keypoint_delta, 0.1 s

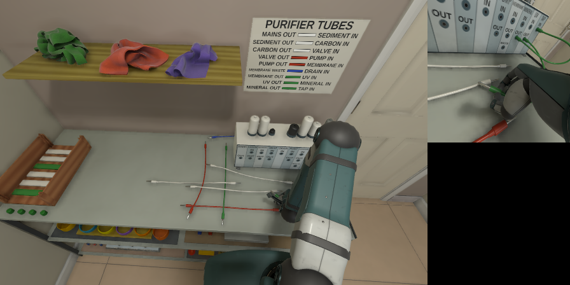R 321 898 431, -23 93 29, 77 -1 64, 0, tips 18 36 105, 19 58 106, 6 44 66. Base. Head 2 48. Camera 1709, 0 74 67, 100 0 0

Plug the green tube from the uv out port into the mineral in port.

R532460517487496495489500491t501513493i502488494m500500498
